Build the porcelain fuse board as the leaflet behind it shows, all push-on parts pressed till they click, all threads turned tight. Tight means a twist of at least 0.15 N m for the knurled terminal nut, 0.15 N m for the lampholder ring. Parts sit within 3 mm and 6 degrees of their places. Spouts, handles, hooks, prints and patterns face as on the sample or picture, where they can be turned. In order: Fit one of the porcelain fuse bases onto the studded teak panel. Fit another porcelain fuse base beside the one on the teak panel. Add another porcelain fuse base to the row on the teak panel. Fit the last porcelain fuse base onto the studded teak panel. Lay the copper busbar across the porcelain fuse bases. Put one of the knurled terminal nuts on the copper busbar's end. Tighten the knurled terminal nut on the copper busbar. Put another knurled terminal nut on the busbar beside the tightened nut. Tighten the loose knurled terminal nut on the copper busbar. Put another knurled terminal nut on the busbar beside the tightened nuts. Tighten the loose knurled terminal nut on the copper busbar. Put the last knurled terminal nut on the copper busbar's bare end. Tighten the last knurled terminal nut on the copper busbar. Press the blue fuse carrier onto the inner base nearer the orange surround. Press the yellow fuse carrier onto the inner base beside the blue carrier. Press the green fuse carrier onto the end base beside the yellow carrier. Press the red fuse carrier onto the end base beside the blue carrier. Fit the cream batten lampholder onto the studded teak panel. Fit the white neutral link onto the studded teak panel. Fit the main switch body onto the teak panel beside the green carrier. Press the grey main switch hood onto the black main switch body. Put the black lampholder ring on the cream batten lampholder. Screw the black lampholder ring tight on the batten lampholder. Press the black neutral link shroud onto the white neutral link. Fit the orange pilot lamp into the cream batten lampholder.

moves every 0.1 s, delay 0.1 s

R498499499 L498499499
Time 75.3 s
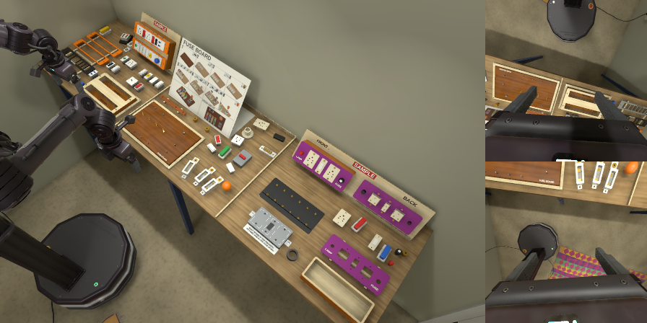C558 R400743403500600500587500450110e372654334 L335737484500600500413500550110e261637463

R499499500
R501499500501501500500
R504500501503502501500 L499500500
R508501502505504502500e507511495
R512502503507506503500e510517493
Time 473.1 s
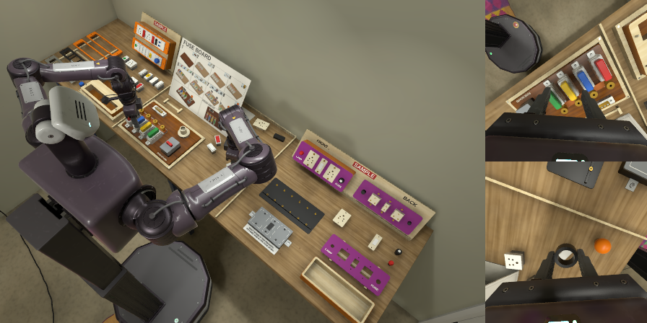C558 R493794438500600500472500404042e510693373 L383787486500600500483500599058e317698461

B502501509
B503501516
B506503533
R498499500 B509505548
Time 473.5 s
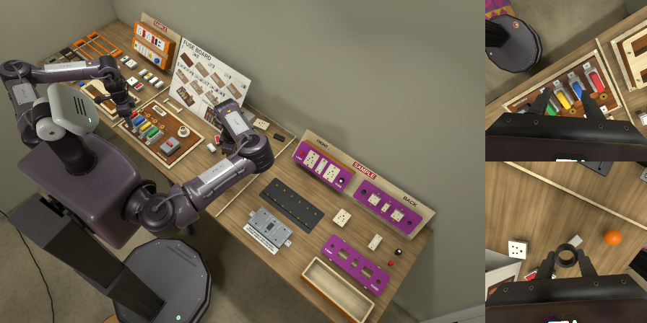C558 R488794446499600500478500403042e508693384 L376786486500600500477500597058e308698457

B512507559
B514508566
B514508568
B513507564
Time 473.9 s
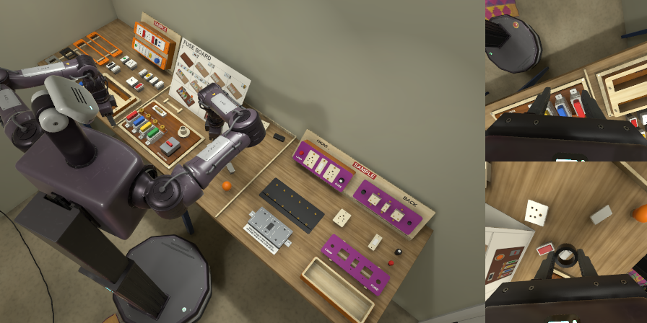C558 R468794469500600500496500400042e499693413 L350787488500600500459500591058e290698446

B511506556
B508504545
B505503531
L502498498 B503501514
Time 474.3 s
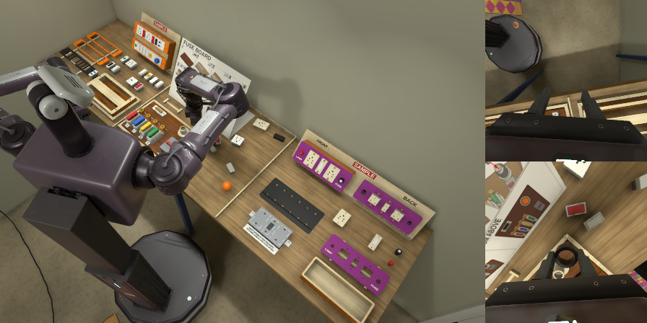C558 R449794484500600500512500401042e490693432 L329787484500600500445500584058e278698434

hold
hold
hold
hold
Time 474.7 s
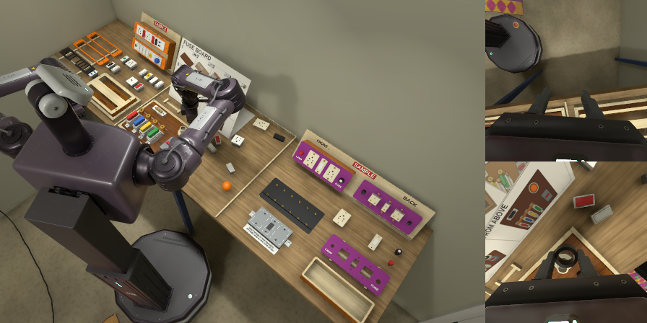C558 R448794485500600500513500401042e490693432 L329787484500600500444500583058e278698434

hold
R483500500500487500500 L500499499
R468502501500475500500
R468508501501475499500
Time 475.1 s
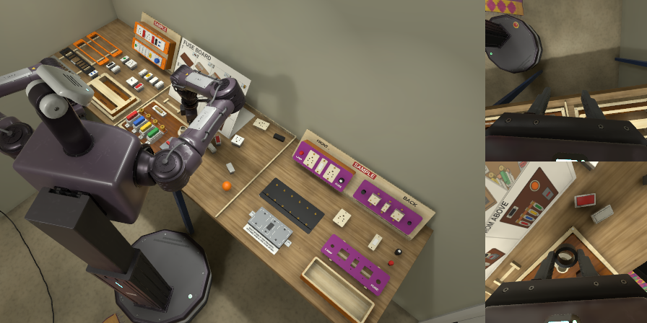C558 R443794486500600500526500403042e485693435 L328787484500600500444500583058e278698434

R477513500501482500500
R488510499500491501500
R498504498
hold
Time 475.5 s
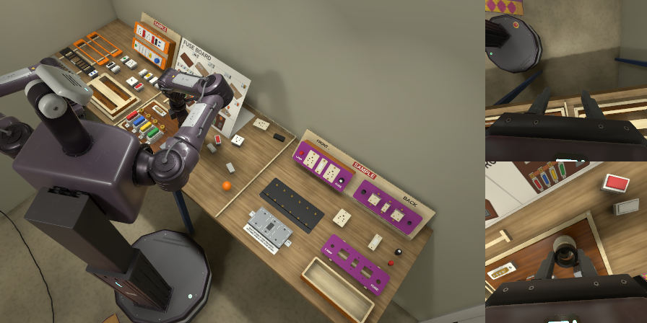C558 R434799486500600500547500412042e480694438 L328787484500600500444500583058e278698434

hold
hold
hold
R498500500
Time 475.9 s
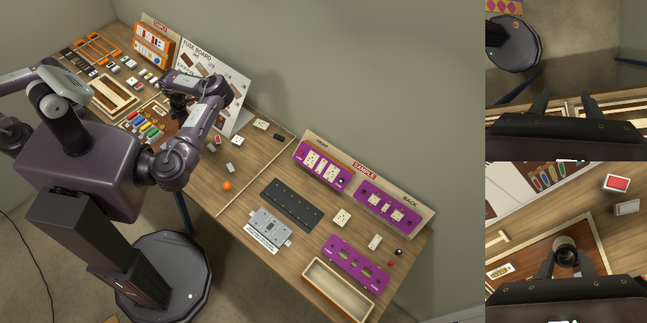C558 R434799486500600500546500411042e480694438 L328787484500600500444500583058e278698434

R496501501
R497504500
R500506499
R501504499
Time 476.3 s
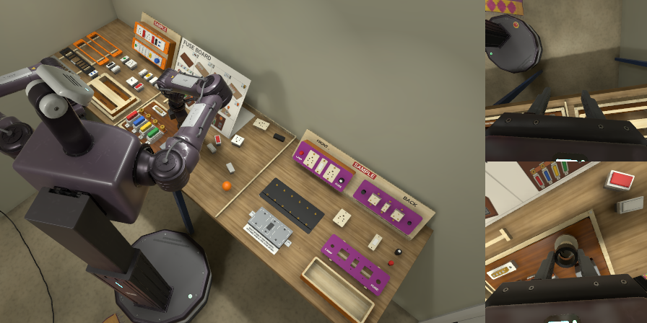C558 R433800487500600500546500411042e478695439 L328787484500600500444500583058e278698434

R501503499501499500500
hold
R501502499500500500500
hold
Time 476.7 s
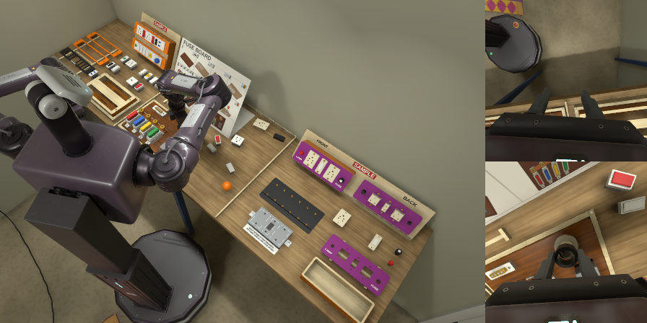C558 R433800487500600500547500412042e478695439 L328787484500600500444500583058e278698435

hold
R500499499
R500497499
R501496499
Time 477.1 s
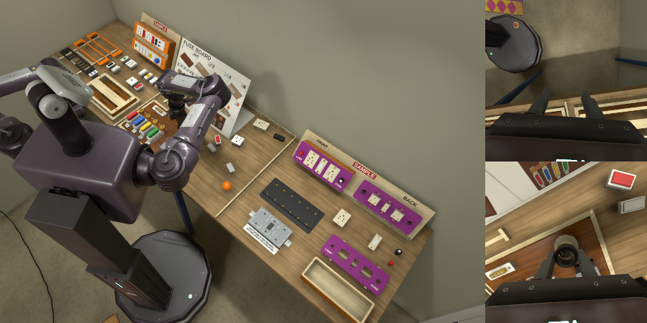C558 R433800487500600500547500412042e478695439 L328787484500600500444500583058e278698435

R502498499
R502502498
R501504498
R501503499
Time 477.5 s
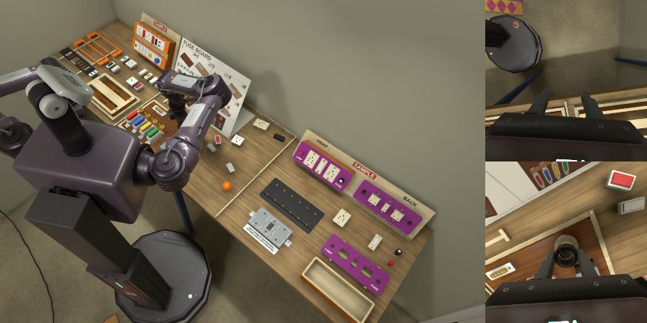C558 R433800487500600500547500412042e478695439 L328787484500600500444500583058e278698434

hold
hold
R500499499
R500497499
R501496499
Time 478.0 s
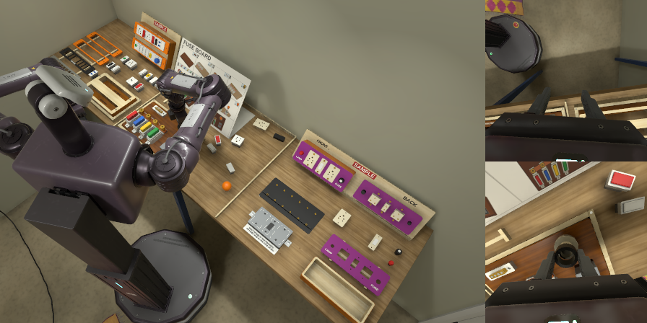C558 R433800487500600500547500412042e478695439 L328787484500600500444500583058e278698435

R502498499
R501502498
R501504498
R501503499
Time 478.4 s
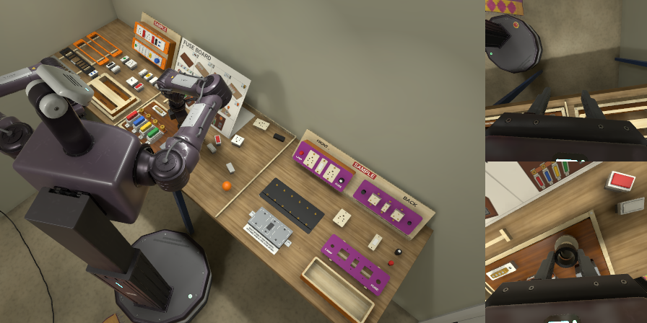C558 R433800487500600500547500412042e478695439 L328787484500600500444500583058e278698434

hold
hold
R500499499
R500497499
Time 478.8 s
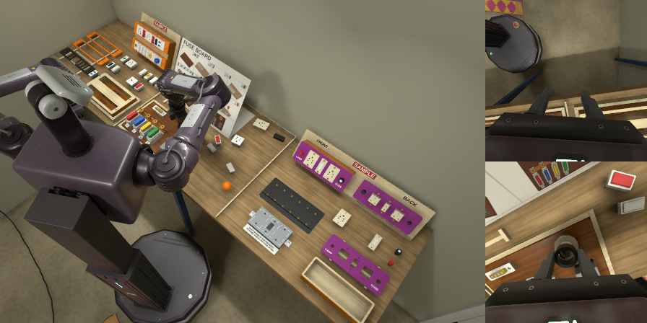C558 R433800487500600500547499412042e478695439 L328787484500600500444500583058e278698435

R501496499
R502498498
R501502497
R501504498
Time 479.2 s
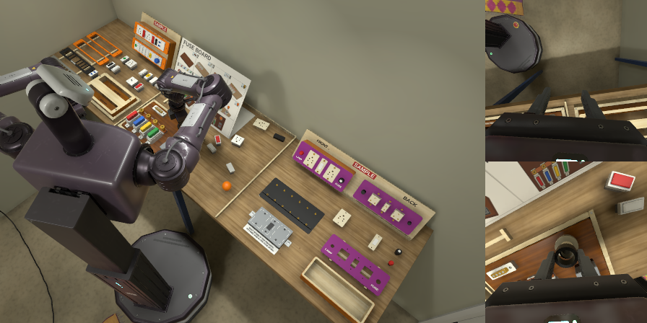C558 R433800487500600500547500412042e478695439 L328787484500600500444500583058e278698434

R501503499
hold
hold
R500499499
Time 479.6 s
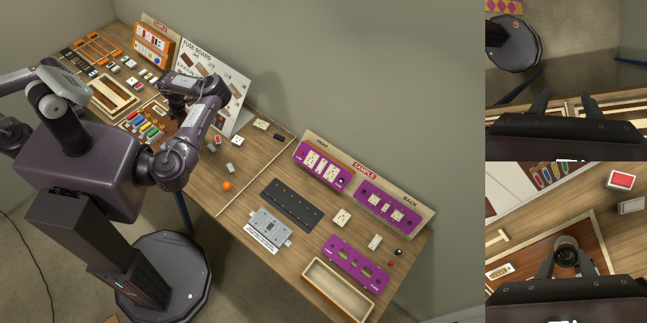C558 R433800487500600500547500412042e478695439 L328787484500600500444500583058e278698435

R500497499
R501496500
R502498500
R502501499
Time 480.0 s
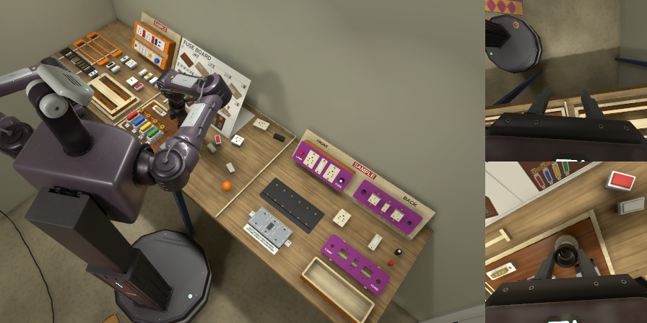C558 R433800487500600500547500412042e478695439 L328787484500600500444500583058e278698434

R501504498
R501504499
hold
hold
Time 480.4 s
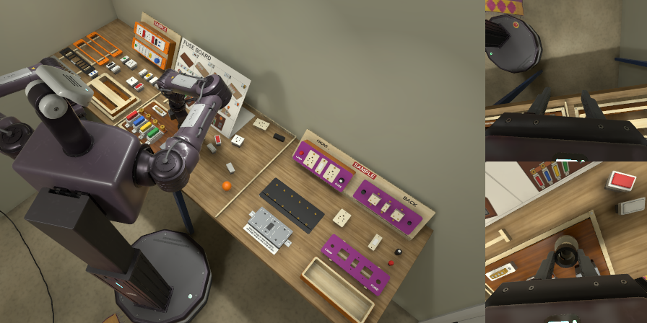C558 R433800487500600500547500412042e478695439 L328786484500600500444500583058e278698434

R500499499
R500497499
R500496498
R502498497
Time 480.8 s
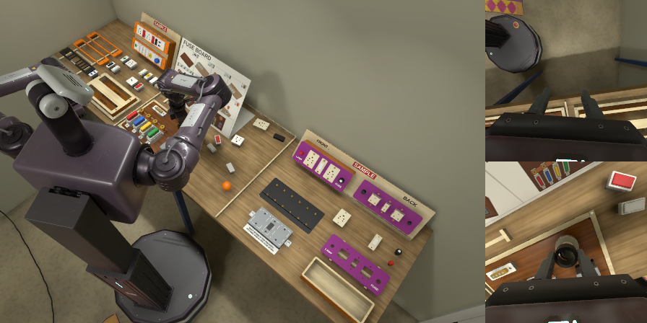C558 R433800487500600500547500412042e478695439 L328787484500600500444500583058e278698435

R502501497
R501504498
R501504499
hold
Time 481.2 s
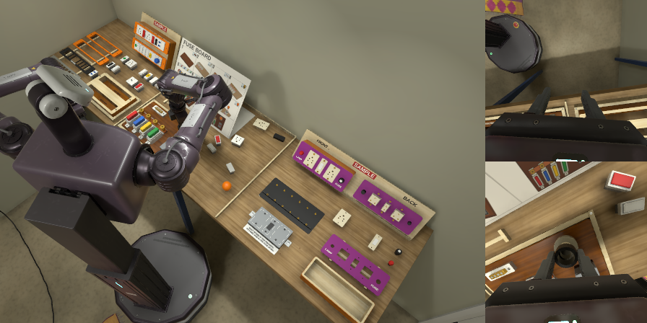C558 R434801487500600500547500412042e478696439 L328787484500600500444500583058e278698434

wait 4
R501499498
hold
hold
R501503498
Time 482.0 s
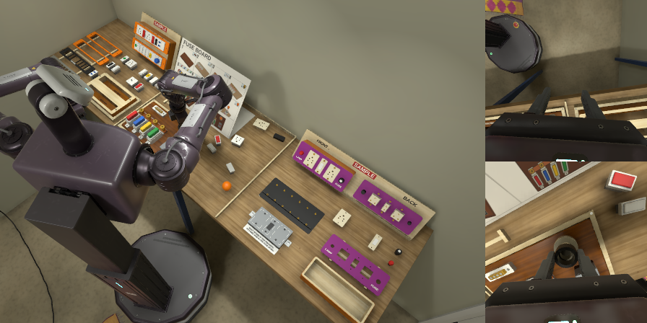C558 R434801487500600500547500412042e478696439 L328787484500600500444500583058e278698434

R501508498
R501510498
R501508499
R501506499
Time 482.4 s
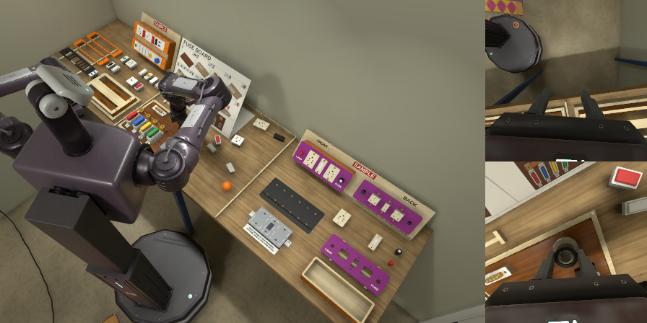C558 R434805487500600500547500412042e478698439 L328787484500600500444500583058e278698434

R501503498
R502501498
hold
hold
R502502498500507499500
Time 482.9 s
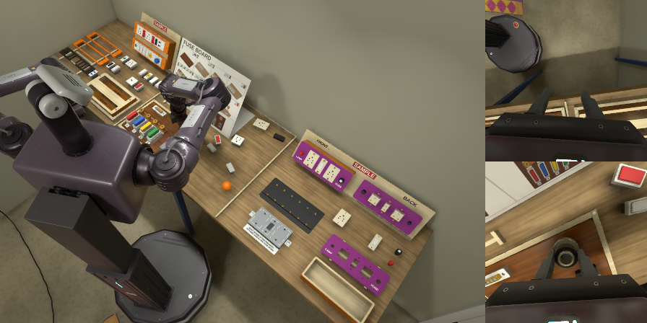C558 R433806487500600500547500412042e478698439 L328787484500600500444500583058e278698434

R502504497500518499500
R502505497500534500500
R502505497500548500500
R502505497500555500500
